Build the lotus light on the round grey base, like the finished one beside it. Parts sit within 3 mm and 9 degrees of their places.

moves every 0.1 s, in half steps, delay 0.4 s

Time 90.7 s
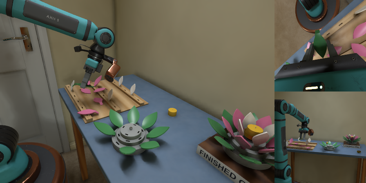C526 R442575415461589477499525597042

R546500415462590469500
R546498415464590470500
R546500415464590470500
R546500413464592470500
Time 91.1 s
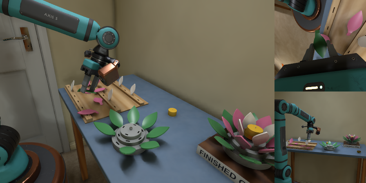C526 R450575399464590477553541574042

R546500411466592470500
R550500409466592470500
R550500405468592470500
R555502399468592470500
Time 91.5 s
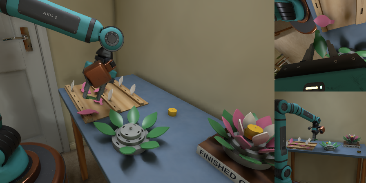C526 R458575384467591477589539526042

R557508394470592470500
R560520390472586472500
R555534393478576476500
R542544419483550483500
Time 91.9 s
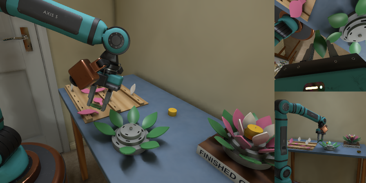C526 R467575368470593477592521467042

R525548450
R509534479496508496500
hold
hold
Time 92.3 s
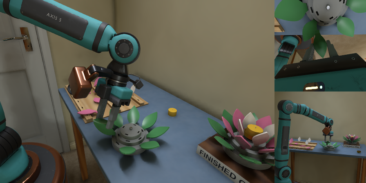C526 R477581350472593477568502427042

R498498500
hold
hold
R500502502500498500500
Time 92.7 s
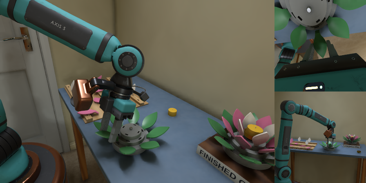C526 R479585347473593476566500425042

R500506502
R500510502500498502500
R500512502
R500514502
R498514502
R498514500
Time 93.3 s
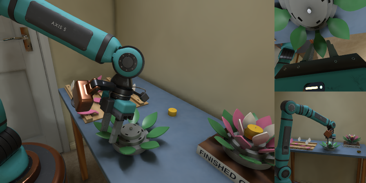C526 R479586347473593476567500425042

R500514502
R500516502
R500518502
hold
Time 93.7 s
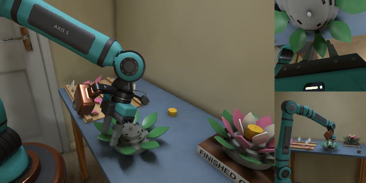C526 R479589348473593476567500425042

hold
hold
R500500502502500500516
hold
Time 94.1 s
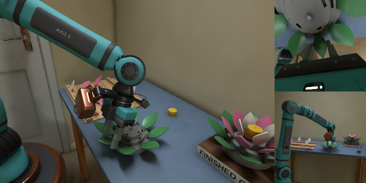C526 R479592348472593476567501425042

hold
R496496500
R496496500
hold
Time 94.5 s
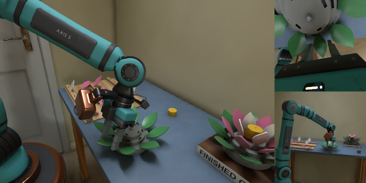C526 R480593348472593477567501425058

hold
hold
hold
hold
hold
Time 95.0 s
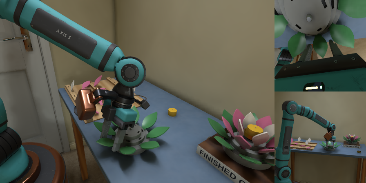C526 R479593348472593477567501425058

R496496502
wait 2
R498498500
hold
R500484500498500500500
R502462502
R499430510
R490402523
R475394550504492502497
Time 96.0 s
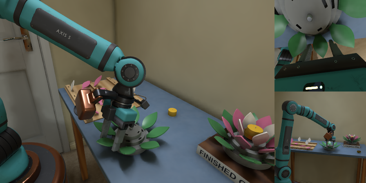C526 R479592348472593477567501425058

R454410587512478507500
R438442620523464512500
R429478638531452516500
R424504645539442517500
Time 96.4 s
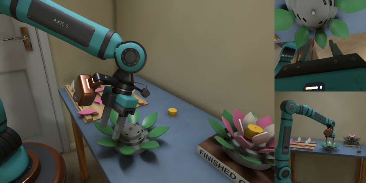C526 R478578352472593476567501426056

R424520649545434517500
R424526651551430515500
R424530651553426514500
R424530651557422510500
